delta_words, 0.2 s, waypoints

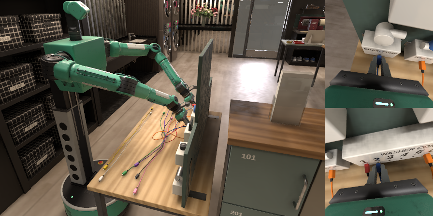R 179 762 1253, 60 78 -19, -30 0 -96, 13. L 267 765 1536, 63 76 -18, -30 1 -95, 13. Base. Camera 1649, 0 45 89, 100 1 0

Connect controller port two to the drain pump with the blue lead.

R right 13 up 1 near 4 tipright 1 close 13 L right 13 up 1 near 4 tipright 1 close 13
